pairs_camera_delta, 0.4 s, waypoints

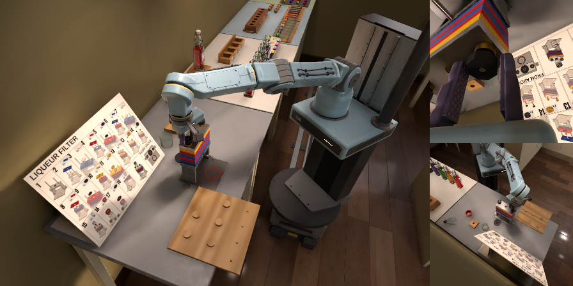R -100 -7 917, -1 72 70, -67 51 -54, 35. Base. Camera 1689, 1 -72 -69

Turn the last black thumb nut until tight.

position x=+14 y=+3 z=-3 rotation rx=+0.9 ry=-35.5 rz=-34.6 | base forward=+0 left=+0 turn_left=+0.0
